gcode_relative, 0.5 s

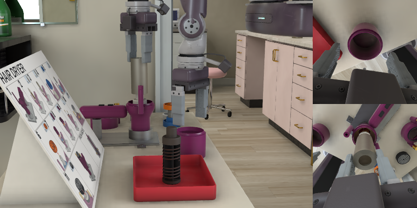R 464 -14 234, 0 0 -100, 71 -71 -1, 44. L 343 138 102, 0 0 -100, -64 -76 0, 94. Base. Camera 499 1253 361, -6 -98 -20, -100 7 0

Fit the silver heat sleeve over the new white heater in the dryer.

T1 G91 G1 X0.5 Y0.0 Z-49.7 A0.0 B0.0 C0.0 S36.1
T2 G91 G1 X0.0 Y0.0 Z0.0 A0.0 B0.0 C0.0 S94.0
